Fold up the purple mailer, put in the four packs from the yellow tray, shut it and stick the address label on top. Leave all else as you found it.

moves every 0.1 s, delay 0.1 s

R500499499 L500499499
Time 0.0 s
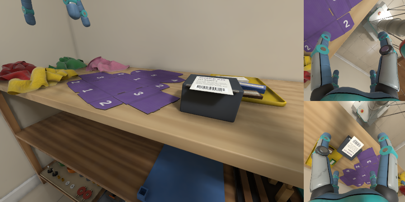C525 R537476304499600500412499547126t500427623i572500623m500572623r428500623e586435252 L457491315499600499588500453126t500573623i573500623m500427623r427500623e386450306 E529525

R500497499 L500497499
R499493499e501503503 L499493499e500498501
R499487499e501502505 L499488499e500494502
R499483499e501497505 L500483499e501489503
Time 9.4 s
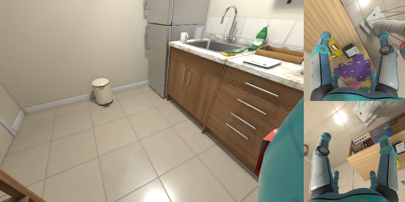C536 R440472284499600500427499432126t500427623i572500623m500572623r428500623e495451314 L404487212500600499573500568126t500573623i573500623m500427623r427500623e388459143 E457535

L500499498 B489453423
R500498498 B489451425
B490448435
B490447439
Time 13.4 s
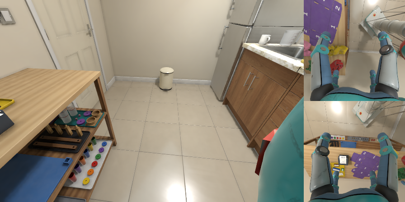C536 R439472284499600500428499431126t500427623i572500623m500572623r428500623e499450312 L403487211500600499573500569126t500573623i573500623m500427623r427500623e387458145 E457536

B530494575
R499499498 L500499498 B537497586
R498500500 L499500499 B541500595
B545502600
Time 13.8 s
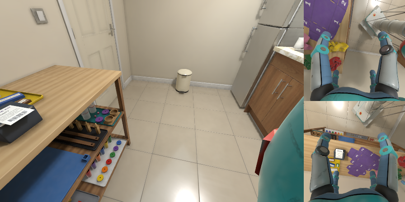C536 R439472283499600500428499431126t500427623i572500623m500572623r428500623e502451312 L404487210500600499572500569126t500573623i573500623m500427623r427500623e385458147 E457535

R499499499 L499499499 B548505597
B550508589
B549510580
B548512569
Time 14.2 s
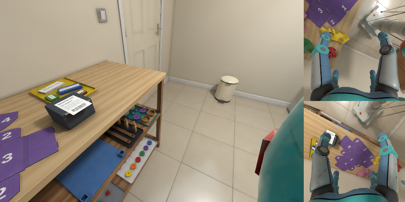C536 R439472283499600500428499431126t500427623i572500623m500572623r428500623e503450311 L403487210500600499573500569126t500573623i573500623m500427623r427500623e385458147 E457535

B545514553
L500499500 B540516537
B534517531
B527518523
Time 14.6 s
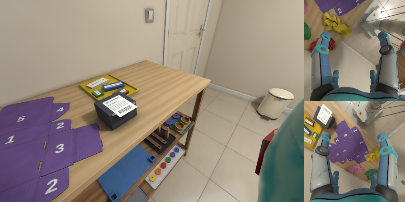C536 R439472283499600499427499431126t500427623i572500623m500572623r428500623e501450311 L403487210500600499573500569126t500573623i573500623m500427623r427500623e386458146 E457535

L501499499 B521520512
R503498498 B514521501
L502498499 B506522490
hold
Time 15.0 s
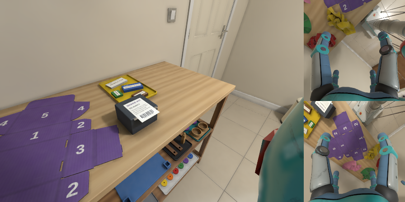C536 R439473283500600499428499431126t500427623i572500623m500572623r428500623e499450312 L403487211501600499572500569126t500573623i573500623m500427623r427500623e387458144 E457535

hold
hold
hold
hold
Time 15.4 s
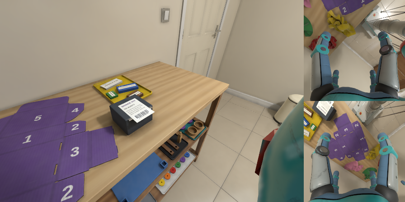C536 R439472283499600500428499431126t500427623i572500623m500572623r428500623e498450313 L403487211500600499572500569126t500573623i573500623m500427623r427500623e386458145 E457535

hold
hold
hold
hold
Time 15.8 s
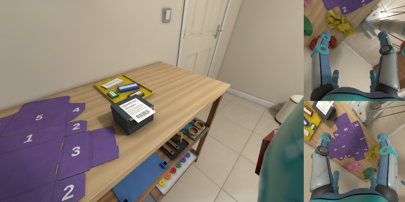C536 R439472283499600499428499431126t500427623i572500623m500572623r428500623e498450313 L403487211500600499573500569126t500573623i573500623m500427623r427500623e387458145 E457535

B500500500
E510501
E535504
E568507
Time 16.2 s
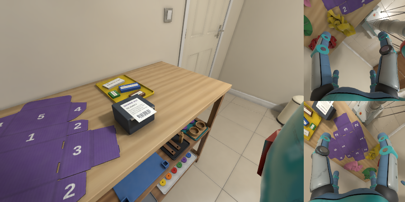C536 R440472285499600499426499433126t500427623i572500623m500572623r428500623e500450313 L403487213500600499574500567126t500573623i573500623m500427623r427500623e385458148 E458536

E598510
E617512
E618513
E602511
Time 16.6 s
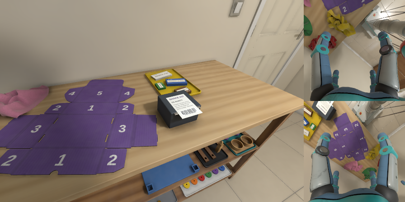C538 R469471306499600500405499469126t500427623i572500623m500572623r428500623e535449307 L406486255500600499595500531126t500573623i573500623m500427623r427500623e363457203 E482538

E570508
hold
hold
hold
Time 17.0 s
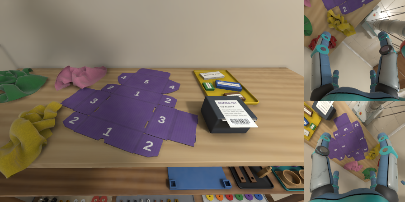C540 R494471312499600500400499498126t500427623i572500623m500572623r428500623e557449294 L419485283500600499600500502126t500573623i573500623m500427623r427500623e362456246 E499540

hold
hold
hold
hold
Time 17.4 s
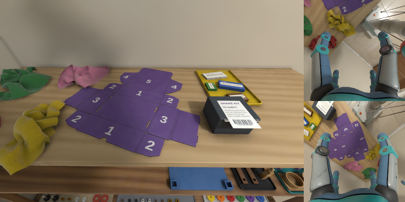C540 R495471312499600500400499499126t500427623i572500623m500572623r428500623e558449294 L419485284500600499600500501126t500573623i573500623m500427623r427500623e362456248 E500540

R500500499
R499503501500502501500
R498508505500505503500
R498514509500508504500e502518504
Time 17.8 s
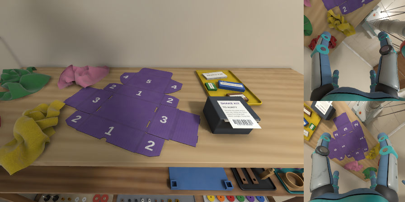C540 R495472313498600500400498501126t500427623i572500623m500572623r428500623e558449294 L419485284500600499600500501126t500573623i573500623m500427623r427500623e362456248 E500540

R497520512500512506500e503526505
R496526515500515508500e505530505
R496531517500518509500e506537504
R496535519500522510500e505543502
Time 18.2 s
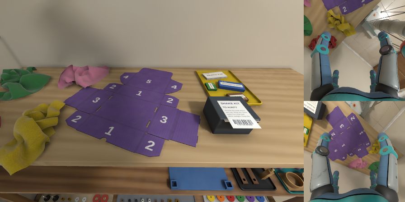C540 R493482320488599501403488521126t500427623i572500623m500572623r428500623e560459296 L419485284500600499600500501126t500573623i573500623m500427623r427500623e362456247 E500540

R497538521499525511500e507547499
R500542522498527513500e509549497
R502544523497529513500e511552492
R506546523497531513500e509554488
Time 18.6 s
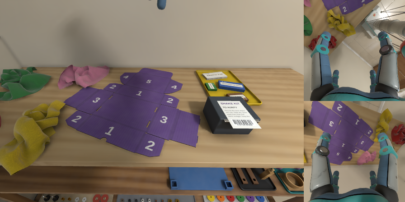C540 R492500330471596506422473557126t500427623i572500623m500572623r428500623e563480296 L419485284500600499600500501126t500573623i573500623m500427623r427500623e362456247 E500540

R509547521496533513500e509554484
R513548520496534512500e509552480
R518548518495534511500e508550476
R522548515495534511500e507547473
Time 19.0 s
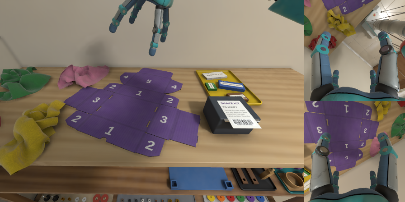C540 R496522340459590518466467588126t500427623i572500623m500572623r428500623e567503289 L419485284500600499600500501126t500573623i573500623m500427623r427500623e362456247 E500540

R525547512496533510500e507544471
R527545509496530508500e505539470
R529542506496528507500e504533471
R528537502496526505500e504528473
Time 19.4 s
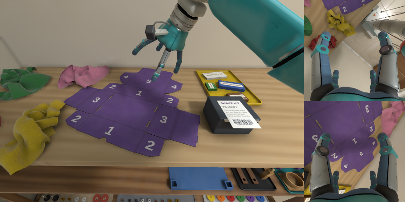C540 R508543346458585531517474595126t500427623i572500623m500572623r428500623e569522276 L419485284500600499600500501126t500573623i573500623m500427623r427500623e362456248 E500540

R525532499497522504500e502523476
R522527499498518503500e502518479
R518520498498514502500e501513483
R513513497499509501500
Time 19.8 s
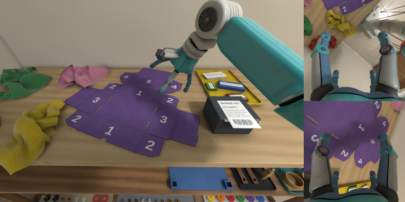C540 R519557347464585539547480586126t500427623i572500623m500572623r428500623e571532266 L419485284500600499600500501126t500573623i573500623m500427623r427500623e362456248 E500540

R506506498500504500500
R502501499500501500500
hold
hold
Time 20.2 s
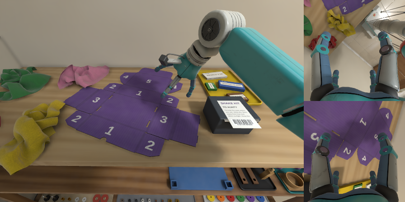C540 R521560346466585541553481583126t500427623i572500623m500572623r428500623e571535262 L419485284500600499600500501126t500573623i573500623m500427623r427500623e362456248 E500540

hold
hold
hold
R500497499
